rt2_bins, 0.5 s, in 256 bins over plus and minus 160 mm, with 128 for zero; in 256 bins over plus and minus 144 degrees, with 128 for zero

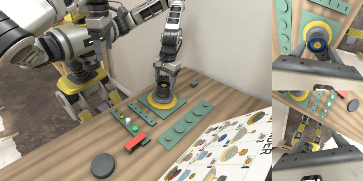R 230 -52 1071, 0 0 -100, 50 -87 0, 92. L 394 132 894, 0 0 -100, -99 12 0, 75. Base. Camera 639 -371 1289, -50 60 -63, 78 63 -1

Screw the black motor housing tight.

0 128 128 128 128 128 128 42 128 128 128 128 128 136 104 128 128 128
